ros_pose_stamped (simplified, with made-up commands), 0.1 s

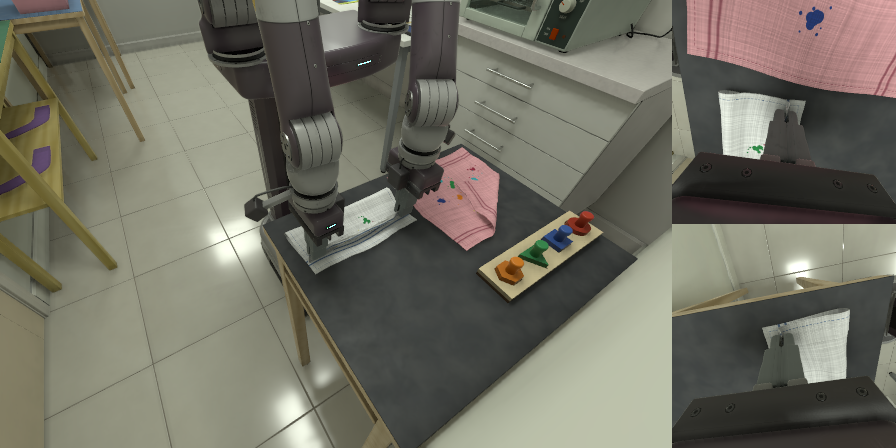R 461 -239 814, 0 0 -100, -100 0 0, 3. L 458 -35 811, -2 1 -100, 100 0 -2, 3. Base. Camera 762 -396 1256, -56 37 -74, 53 85 2
right_pose: {position: {x: 0.4608, y: -0.2394, z: 0.8136}, orientation: {x: 0.708, y: -0.707, z: 0.003, w: 0.001}}
right_gripper: {position: 0.0030}
left_pose: {position: {x: 0.4585, y: -0.0346, z: 0.8112}, orientation: {x: -0.708, y: -0.706, z: 0.003, w: 0.007}}
left_gripper: {position: 0.0031}
base: {forward: 0.0000, left: 0.0000, turn_left: 0.000}

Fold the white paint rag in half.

right_pose: {position: {x: 0.4750, y: -0.2391, z: 0.8018}, orientation: {x: 0.708, y: -0.706, z: 0.006, w: -0.001}}
right_gripper: {position: 0.0000}
left_pose: {position: {x: 0.4723, y: -0.0341, z: 0.7988}, orientation: {x: -0.708, y: -0.706, z: 0.002, w: 0.004}}
left_gripper: {position: 0.0004}
base: {forward: -0.0001, left: 0.0001, turn_left: 0.000}
